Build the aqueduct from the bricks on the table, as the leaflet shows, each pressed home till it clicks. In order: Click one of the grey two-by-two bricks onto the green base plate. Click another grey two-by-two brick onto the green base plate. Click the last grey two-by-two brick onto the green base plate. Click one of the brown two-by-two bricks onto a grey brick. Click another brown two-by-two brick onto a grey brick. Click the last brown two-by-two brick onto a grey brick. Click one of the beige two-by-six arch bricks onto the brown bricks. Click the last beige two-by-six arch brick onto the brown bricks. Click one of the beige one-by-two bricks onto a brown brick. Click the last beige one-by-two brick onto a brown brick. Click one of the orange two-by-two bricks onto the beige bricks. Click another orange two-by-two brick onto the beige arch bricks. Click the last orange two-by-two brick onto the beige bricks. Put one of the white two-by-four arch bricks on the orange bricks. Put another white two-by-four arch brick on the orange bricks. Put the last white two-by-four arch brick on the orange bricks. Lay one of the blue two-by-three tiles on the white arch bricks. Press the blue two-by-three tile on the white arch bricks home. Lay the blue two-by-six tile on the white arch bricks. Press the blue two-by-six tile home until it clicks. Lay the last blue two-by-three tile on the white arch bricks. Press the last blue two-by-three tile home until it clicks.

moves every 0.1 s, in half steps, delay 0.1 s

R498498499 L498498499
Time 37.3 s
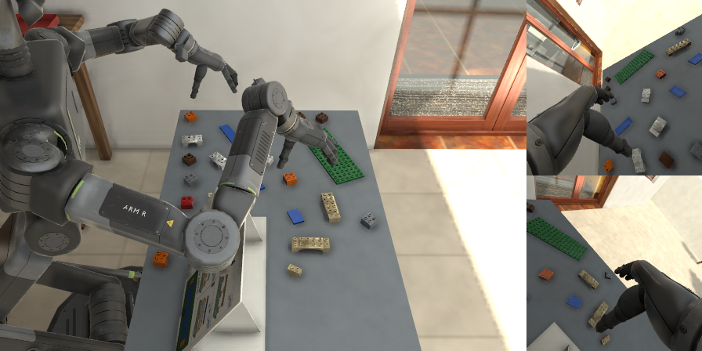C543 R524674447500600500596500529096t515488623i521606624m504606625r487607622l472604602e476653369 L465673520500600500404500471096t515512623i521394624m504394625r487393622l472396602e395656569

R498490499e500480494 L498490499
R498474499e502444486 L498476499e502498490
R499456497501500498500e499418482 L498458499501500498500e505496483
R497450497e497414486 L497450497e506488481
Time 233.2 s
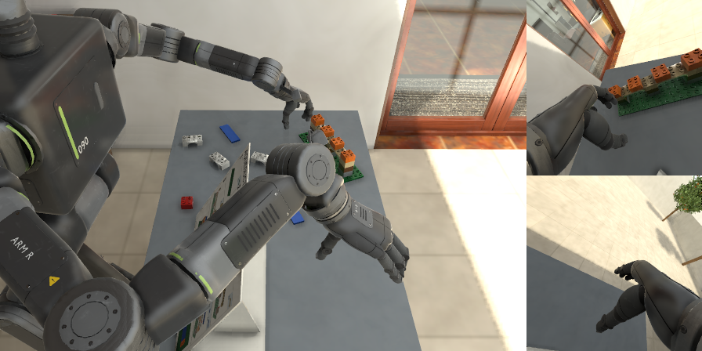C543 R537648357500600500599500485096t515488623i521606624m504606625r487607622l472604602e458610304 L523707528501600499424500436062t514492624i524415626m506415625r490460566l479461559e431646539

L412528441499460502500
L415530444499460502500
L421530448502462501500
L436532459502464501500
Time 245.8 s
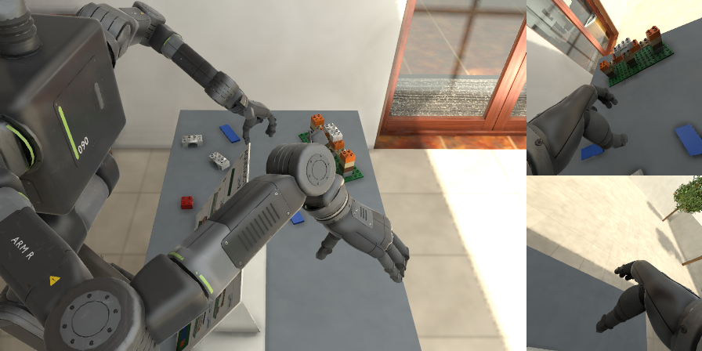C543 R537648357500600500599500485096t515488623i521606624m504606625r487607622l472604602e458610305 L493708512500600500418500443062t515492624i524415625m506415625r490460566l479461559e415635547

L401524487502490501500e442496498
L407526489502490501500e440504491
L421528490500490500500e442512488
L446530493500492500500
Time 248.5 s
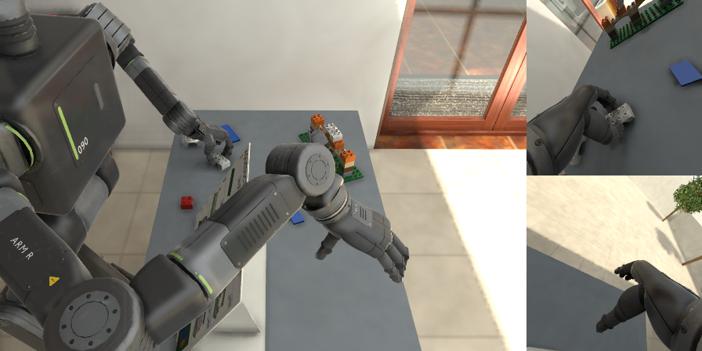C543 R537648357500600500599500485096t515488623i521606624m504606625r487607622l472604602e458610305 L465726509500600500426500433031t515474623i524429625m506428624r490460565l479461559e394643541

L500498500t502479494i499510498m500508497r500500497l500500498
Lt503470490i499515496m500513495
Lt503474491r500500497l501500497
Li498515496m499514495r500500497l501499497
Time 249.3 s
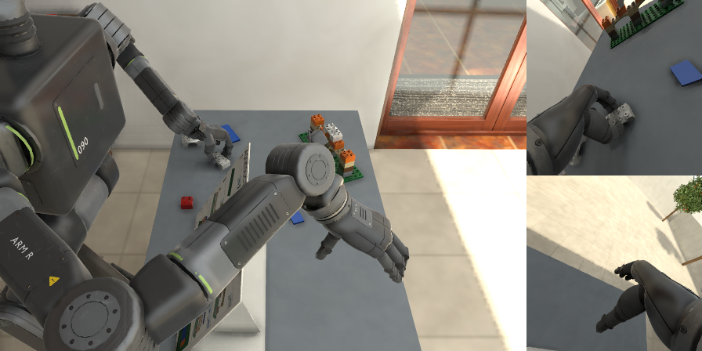C543 R537648357500600500599500485096t515488623i521606624m504606625r487607622l472604602e458610305 L465726509500600500426500433026t515472624i523431625m506431624r490460560l479460555e395643541

Lt503473490r500499498l500499498
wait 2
Ll501502502
Li499513497
Ll502502502
Ll501501501
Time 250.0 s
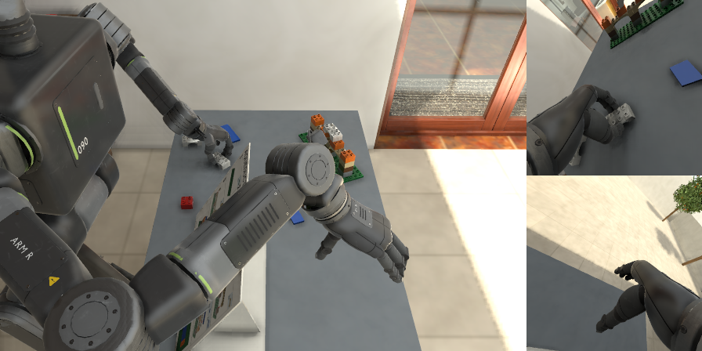C543 R537648357500600500599500485096t515488623i521606624m504606625r487607622l472604602e458610305 L465727509500600500426500433026t515472624i523431625m506431625r491459557l480462554e395643541

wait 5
L500472500e509476514
L506444499e520458524
L538436495500504500500
L573446491499508502500
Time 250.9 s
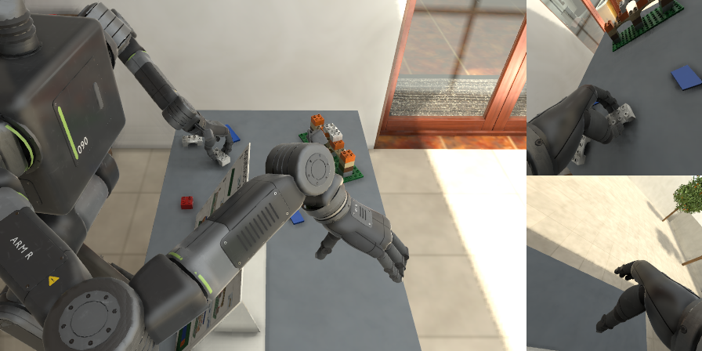C543 R537648357500600500599500485096t515488623i521606624m504606625r487607622l472604602e458610305 L466721509500600500426500433026t515471624i523431625m507431625r491459557l480462554e396639543

L596454490500510500500e570502509
L601462489500512500500
L606466490500512500500
L606468490500512500500
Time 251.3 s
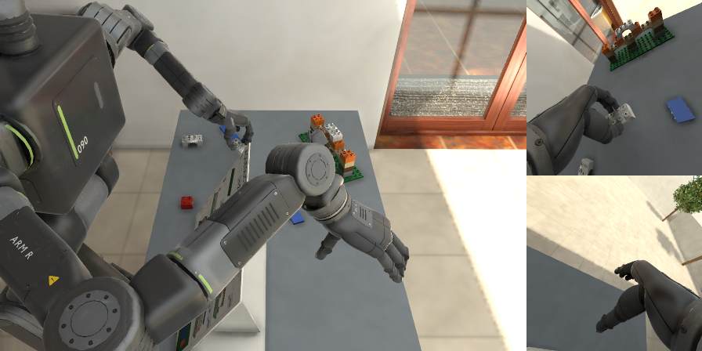C543 R537648357500600500599500485096t515488623i521606624m504606625r487607622l472604602e458610305 L487711508500600500421500439026t515471624i523431625m507431625r491459557l480462554e413640544

L604470489500512500500
L603470490498512499500
L603470490500512497500
L604470489500512497500
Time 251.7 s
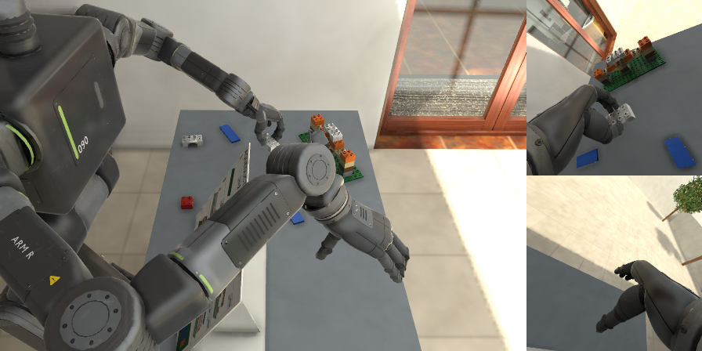C543 R537648357500600500599500485096t515488623i521606624m504606625r487607622l472604602e458610305 L509705506499600500416499446026t515471624i523431625m507431625r491459557l480462554e426648539

L605472487501512498500
L604472489500512500500
L603474490498510499500
L603474490500510497500
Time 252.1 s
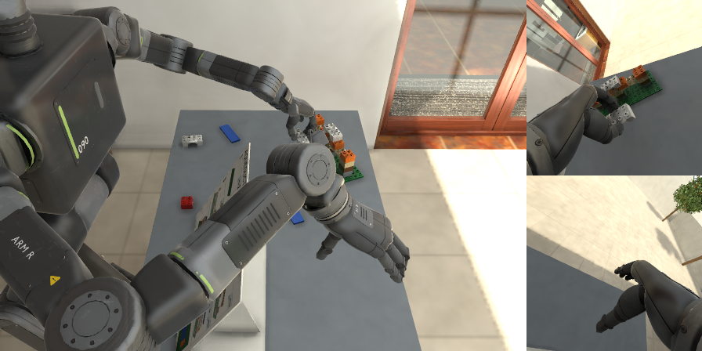C543 R538648357500600500599500485096t515488623i521606624m504606625r487607622l472604602e458610305 L529700505499600500412499453026t515471624i523431625m507431625r491459557l480462554e438652533

L604478489500512497500
L599482490501512498500
L577504492501510498500
L552524493
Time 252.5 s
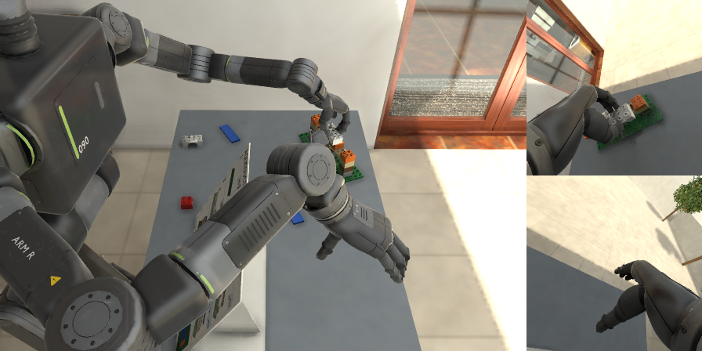C543 R538648357500600500599500485096t515488623i521606624m504606625r487607622l472604602e458610305 L551696503499600499408499461026t515471624i523431625m507431625r491459557l480462554e455654522

L524536498500502497500
L506534499
L496522502501500498500
hold
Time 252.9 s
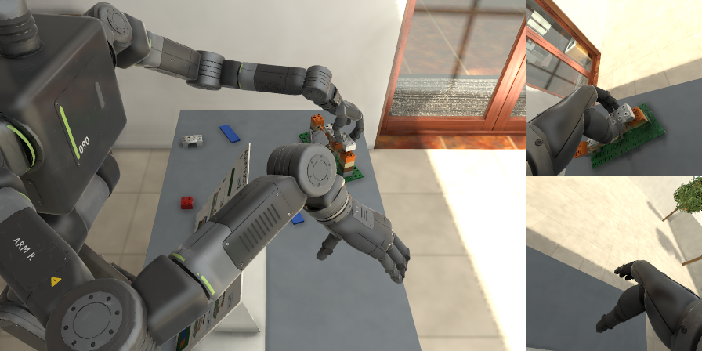C543 R538648357500600500599500485096t515488623i521606624m504606625r487607622l472604602e458610304 L559703502500600499407499464026t515471624i523431625m507431625r491459557l480462554e460656517

hold
L497498498
hold
hold
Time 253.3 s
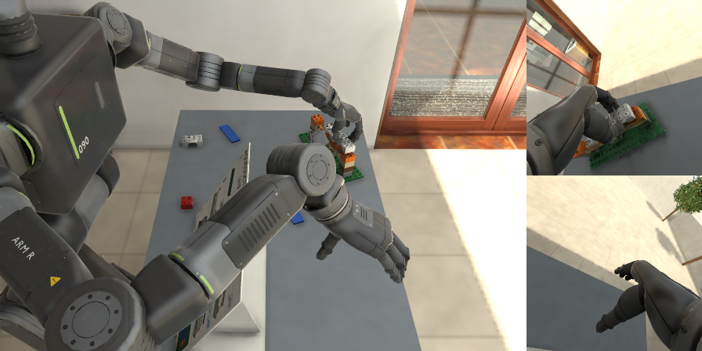C543 R538648357500600500599500485096t515488623i521606624m504606625r487607622l472604602e458610304 L559704502500600500407500464026t515471624i523431625m507431625r491459557l480462554e460656517

hold
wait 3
Le501496506
L496496499
hold
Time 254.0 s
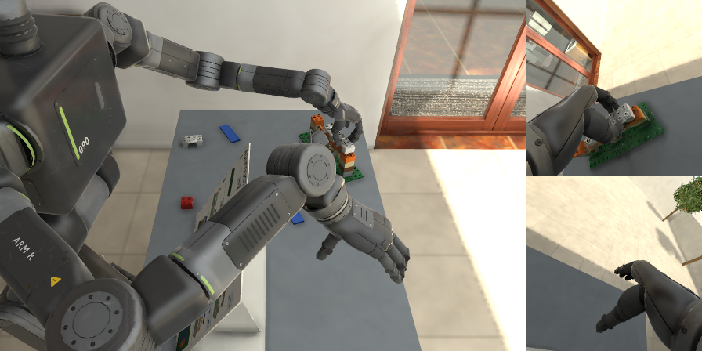C543 R538649357500600500599500485096t515488623i521606624m504606625r487607622l472604602e458610304 L559704502500600500407500464026t515471624i523431625m507431625r491459557l480462554e460655517

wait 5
L497498500
L496498502501500498500
L495498504
L496498502
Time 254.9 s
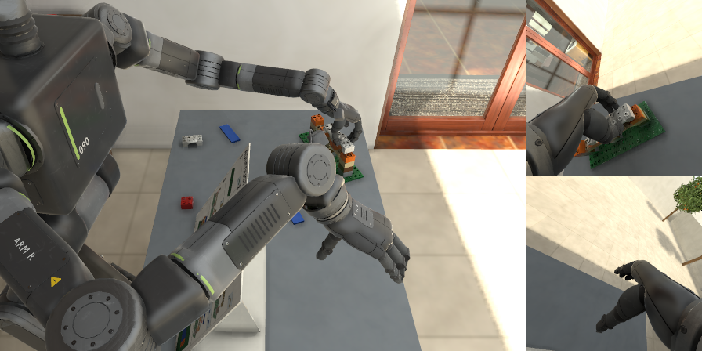C543 R538648357500600500599500485096t515488623i521606624m504606625r487607622l472604602e458610305 L558704503500600500407500464026t515471624i523431625m507431625r491459557l480462554e459655518

hold
L497500500
hold
L497502498
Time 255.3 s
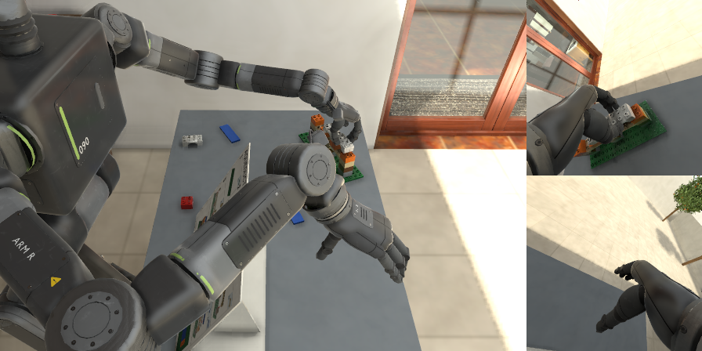C543 R538648357500600500599500485096t515488623i521606624m504606625r487607622l472604602e458610305 L558704503500600500407500464026t515471624i523431625m507431625r491459557l480462554e459655518

L497506498
L497510498
L498510499
L498514499500500500500
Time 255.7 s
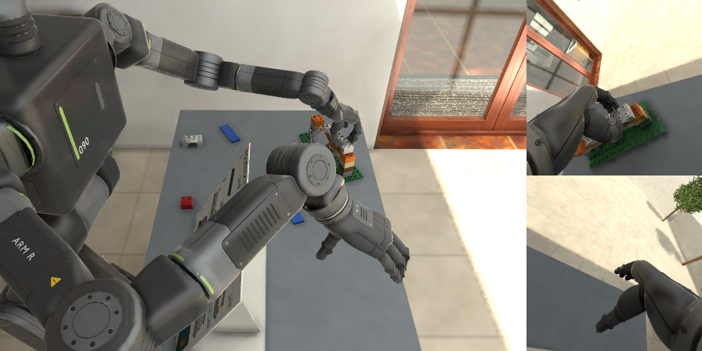C543 R537648357500600500599500485096t515488623i521606624m504606625r487607622l472604602e458610305 L558705503501600500407501464026t515471624i523431625m507431625r491459557l480462554e459656518

hold
L497512500500500500500
L497510500
hold
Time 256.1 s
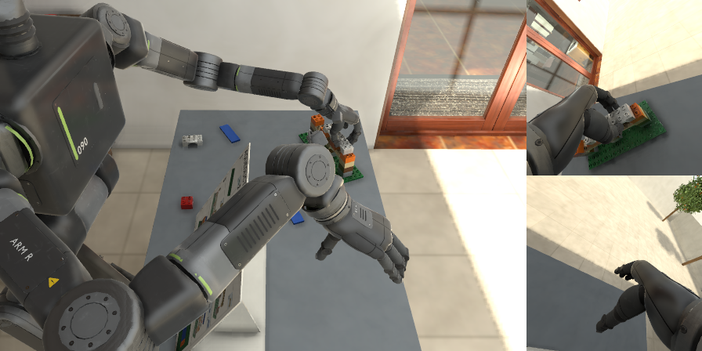C543 R537648357500600500599500485096t515488623i521606624m504606625r487607622l472604602e458610305 L558706503502600500407502464026t515472624i523431625m506431624r491459557l480462554e459656517

hold
L497510500
L497512500
hold
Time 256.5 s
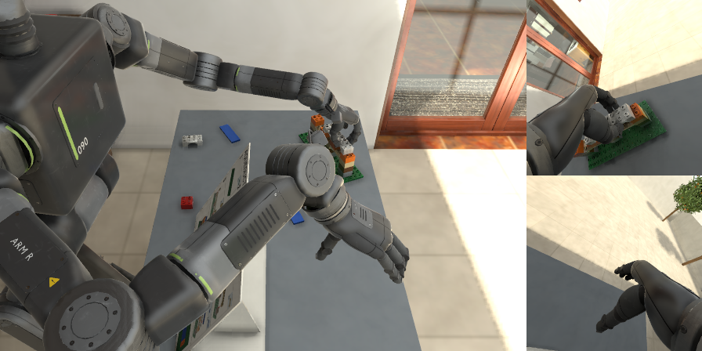C543 R537648357500600500599500485096t515488623i521606624m504606625r487607622l472604602e458610305 L558706503502600500407502464026t515472624i523431625m506431624r491459557l480462554e458656518

hold
L498502499t501486496i499507499m500507498
L498496499t500501500i500501500m500501500
L498496499i500499500m500499500
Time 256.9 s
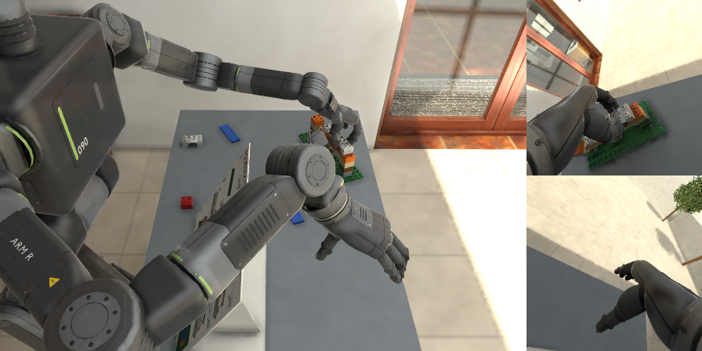C543 R537648357500600500599500485096t515488623i521606624m504606625r487607622l472604602e458610305 L558706503501600500407501464027t515472624i523430625m507431625r491459557l480462554e458656518

Lt500501500i500498500m500498500
L496496499t500501500i500498500m500498500
Lt500502500i500497500m500497500
Lt500510500i500492500m500492500r500501502l500500502
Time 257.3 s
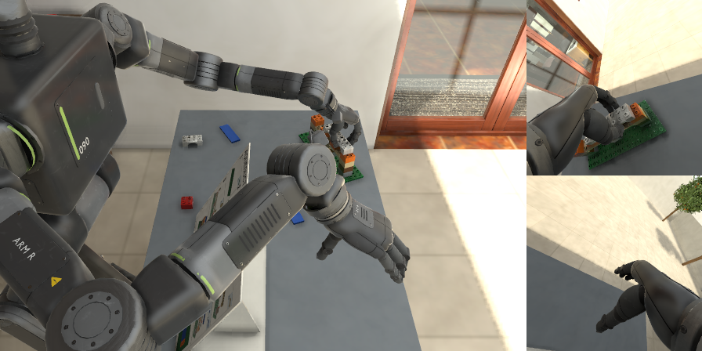C543 R538648357500600500599500485096t515488623i521606624m504606625r487607622l472604602e458610304 L558706503501600500407501464032t515475624i523428625m507428625r491459557l480462554e458656518

Lt500515500i500487500m500487500r499499504l500500503
Lt500514500i500489500m500489500r499500505
L498494499i500494500r500501504
L498472499500498500500r500501503l500500501
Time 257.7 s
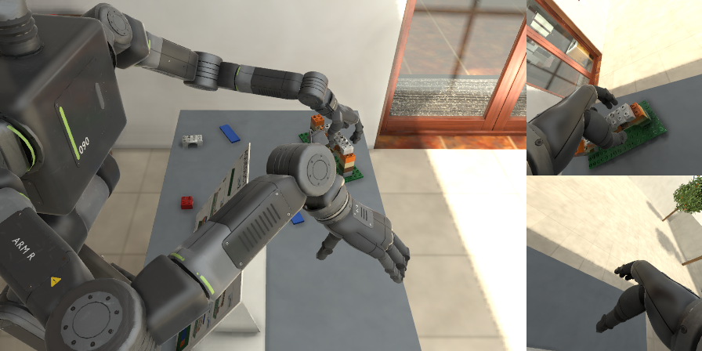C543 R538648357500600500599500485096t515488623i521606624m504606625r487607622l472604602e458610304 L558706503501600500407501464059t515489624i524415625m507416625r490460562l479462557e458656518

L497442500500494500500r500500502l500500501
L492418511500488500500r500500502
L483408527500480500500r500500502l500499501
L468414548500476500500
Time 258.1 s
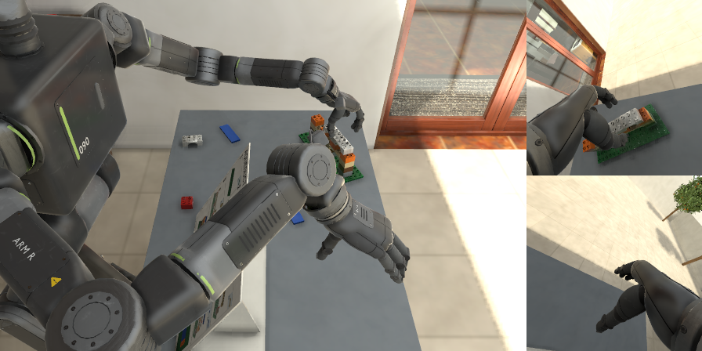C543 R538648357500600500599500485096t515488623i521606624m504606625r487607622l472604602e458610304 L556691506501600500410501456062t515491624i524415625m507415625r490460565l479462558e459652521

L453430562500476500500l500499501
L441448571500476500500e461468554
L432462574499474502500
L424476571499474502500
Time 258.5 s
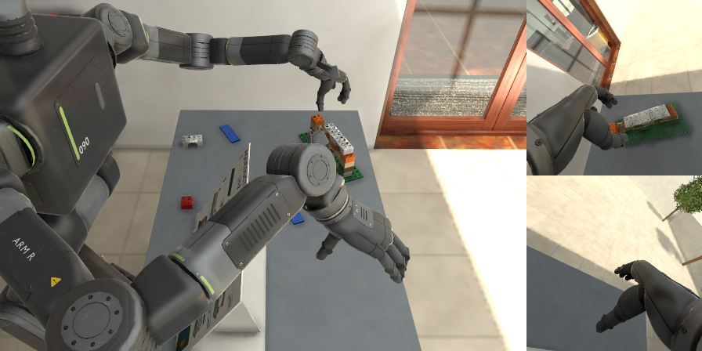C543 R538648357500600500599500485096t515488623i521606624m504606625r487607622l472604602e458610304 L545679520502600500420501440062t515492624i524415625m507415625r490460566l479461559e450646532

L416486568500476503500
L410492563502476501500
L407496557500476500500
L409500548499476502500e425458539
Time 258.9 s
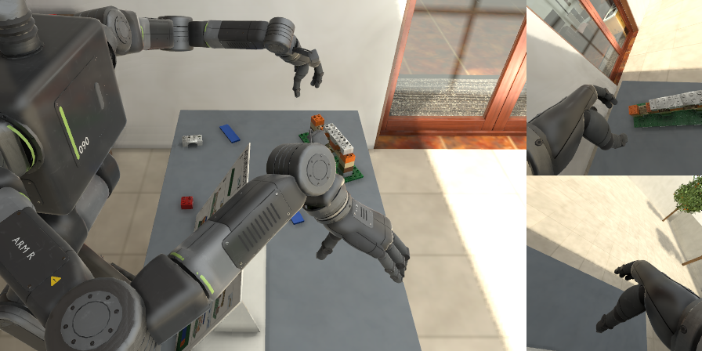C543 R538648358500600500599500485096t515488623i521606624m504606625r487607622l472604602e458610305 L529678533501600501431501428062t515492624i524415625m507415625r490460566l479461559e439640541

L410504539499476502500e427492519
L405510535500476503500e420522504
L398514532500476503500e413536494
L394516527500474503500e412542486
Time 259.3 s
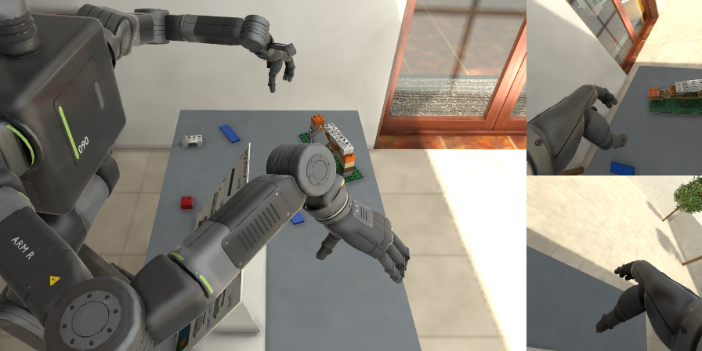C543 R538648357500600500599500485096t515488623i521606624m504606625r487607622l472604602e458610304 L510679541501600500444501417062t515492624i524415625m507415625r490460566l479461559e422637546

L392516523502474501500e409542479
L392520516502474501500e409540472
L390524509499474502500e407534465
L393528502499474502500e409528462
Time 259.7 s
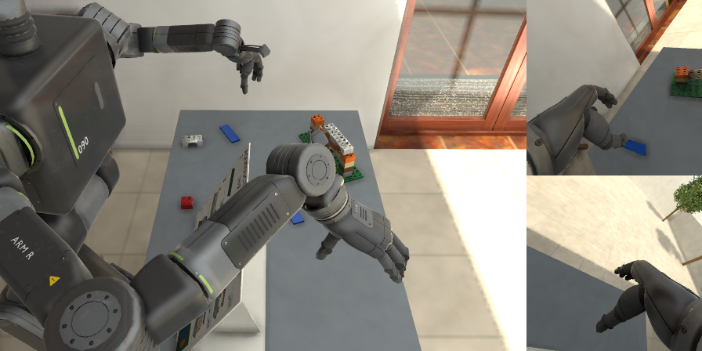C543 R537648357500600500599500485096t515488623i521606624m504606625r487607622l472604602e458610305 L488683545501600500460501408062t515492624i524415625m507415625r490460566l479461559e403646541

L393530494502474501500e413524457
L397534485502474501500e415520454
L401538480499476502500e419514449
L406544477499476502500e421510445
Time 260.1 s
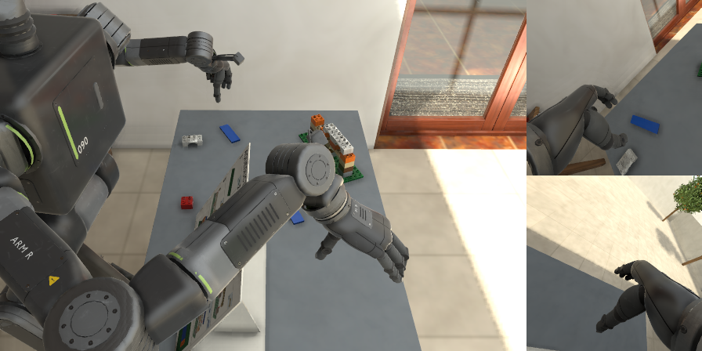C543 R537648357500600500599500485096t515488623i521606624m504606625r487607622l472604602e458610305 L463691543501600500480500402062t515492624i524415625m507415625r490460566l479461559e379651529

L411550473500476500500e428506443
L420560467502474501500e439510441
L429570466500474503500e452516441
L447578471499476502500e470522446
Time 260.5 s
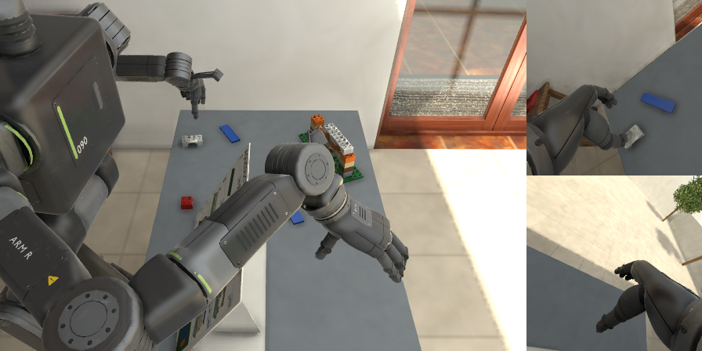C543 R537648357500600500599500485096t515488623i521606624m504606625r487607622l472604602e458610305 L447702537501600500496500400062t515492624i524415625m507415625r490460566l479461559e368653519

L465580477500476500500e487530453
L482570487500478500500
L495554494500484500500
L500530497499492502500
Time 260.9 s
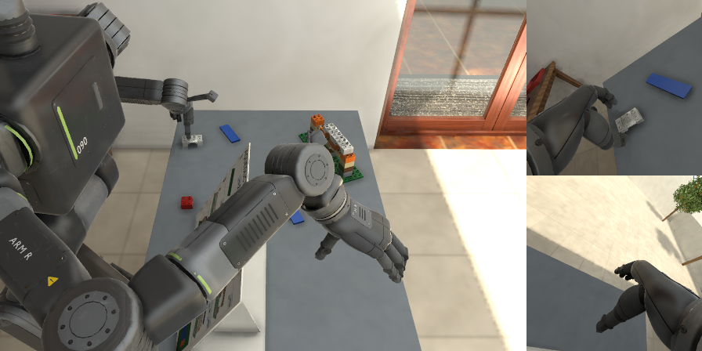C543 R537648357500600500599500485096t515488623i521606624m504606625r487607622l472604602e458610305 L440717533500600500513500401062t515492624i524415625m507415625r490460566l479461559e364659509

L501510498
hold
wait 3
L503500500
hold
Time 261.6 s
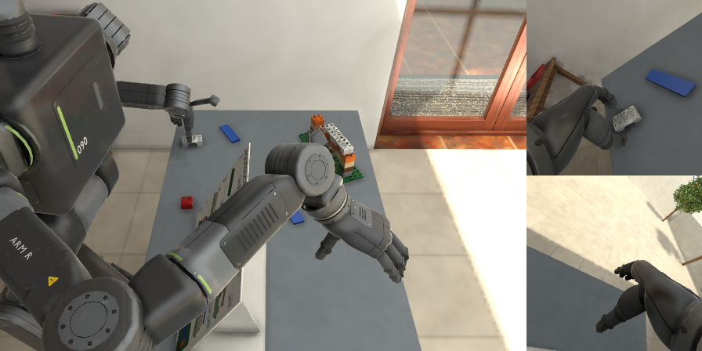C543 R537648357500600500599500485096t515488623i521606624m504606625r487607622l472604602e458610305 L440720533500600500515500401062t515492624i524415625m507415625r490460566l479461559e366661508

hold
hold
L506510502t500495501i500504500m500504501
L509522504501502498500t500489501i500509500m500509501
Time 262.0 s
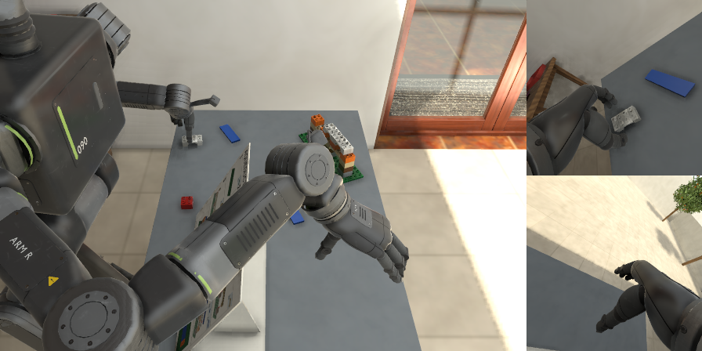C543 R537648357500600500599500485096t515488623i521606624m504606625r487607622l472604602e458610305 L441721533500600500515500401060t515491624i524416625m507415625r490460566l479461559e366661508

L508528503t500496500i500501500m500501500
L502524501t501487498i500506499m500505498r500499498l500500499
L498514499t500498500i500504500m500505500r500499500l501500500
Lt500498500m500505500e501498506
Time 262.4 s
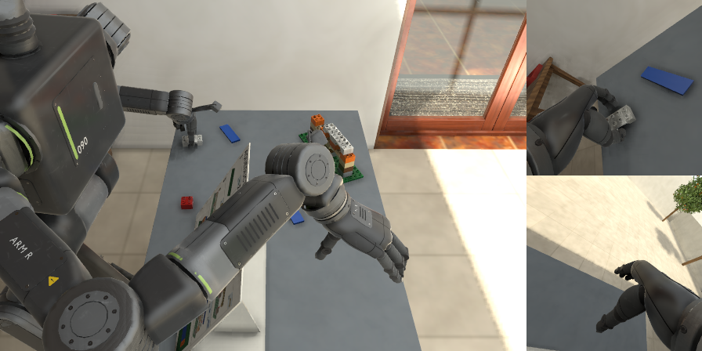C543 R537648357500600500599500485096t515488623i521606624m504606625r487607622l472604602e458610305 L442726534500600500514500401043t515480624i524422625m507421624r490460565l478461559e367663507

L501498498t500502501i500500501m500501501r500500501l500500501
Lt501489498i500505499m500504499r500500499l500500499
Lt500499500i500503500m500503500r500501500l500500501
Lt500495500i500508500m500508500
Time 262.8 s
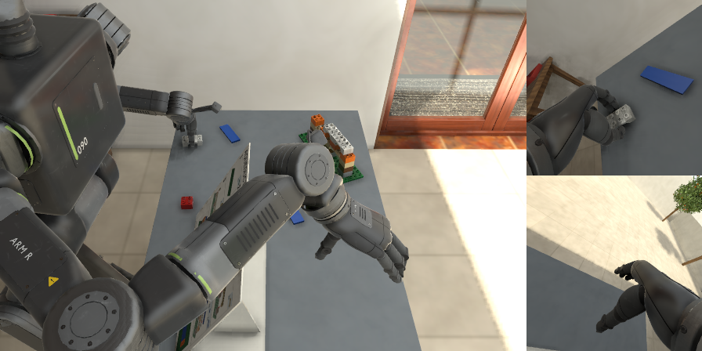C543 R537648357500600500599500485096t515488623i521606624m504606625r487607622l472604602e458610305 L442726534501600500514500401033t516475623i524427625m507427625r490460565l479461559e367662507

Lt499493501i500511501m500511501r500500501l500500501
Lt500497500i500502500m500501500
Lt501487496i499504498m499504497r500499498l500500498
Lt503475491i498509496m499509495r500500497l501500497
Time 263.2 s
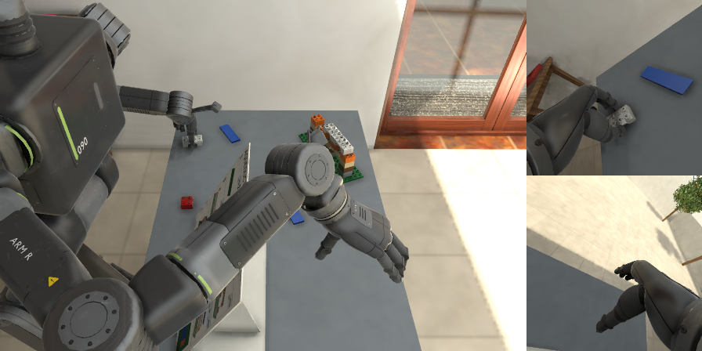C543 R537648357500600500599500485096t515488623i521606624m504606625r487607622l472604602e458610305 L442726534500600500514500401028t515474624i524431626m506431625r490460566l479461560e367662507

L500500500t503471489i498514495m499513494r500500497
Lt503473490r500500497l501499497
Lt502473490i499516496m500515495r500500497
Lm500514495r500500497l500500498
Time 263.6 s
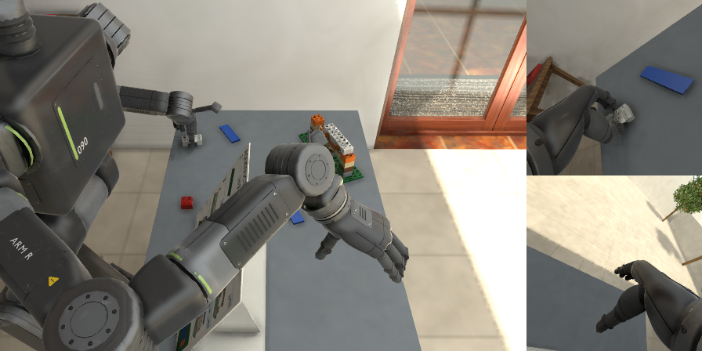C543 R537648357500600500599500485096t515488623i521606624m504606625r487607622l472604602e458610305 L442726534501600500514500401026t516472624i523431625m506431624r490460562l479460556e367662507

L501500498t502472490r500500497l500500498
hold
Lr500499497l500499498
hold
hold
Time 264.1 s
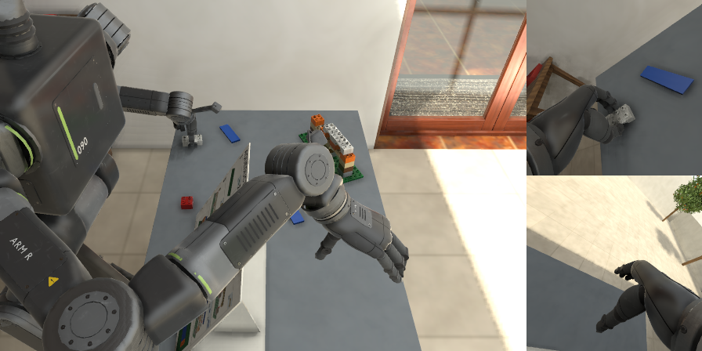C543 R537648357500600500599500485096t515488623i521606624m504606625r487607622l472604602e458610305 L442726534501600500514500401026t515472624i524432625m507431625r491459558l479460553e367663507

Lr499499499l500499498
hold
L498502499
Lt504472489r500499499
L500500497499500502500
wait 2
